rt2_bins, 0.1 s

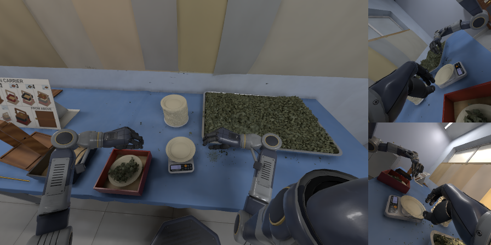R 408 -192 881, 31 58 -75, 35 67 66, 22, tips 15 28 125, 23 65 125, 6 65 125, -10 40 66, -21 39 59. L 454 113 901, 15 -50 -86, 1 87 -50, 4, tips 15 -37 125, 23 -56 126, 6 -56 125, -10 -40 66, -22 -39 60. Base. Head -12 47. Camera 110 -16 1383, 67 -14 -73, -21 -98 0

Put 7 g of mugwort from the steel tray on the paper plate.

0 128 128 129 128 128 128 197 128 128 128 128 128 128 128 128 128 128 128 128 128 128 128 128 128 128 128 128 128 245 128 128 128 128 128 128 128 128 128 128 128 128 128 128 128 128 128 128 128 128
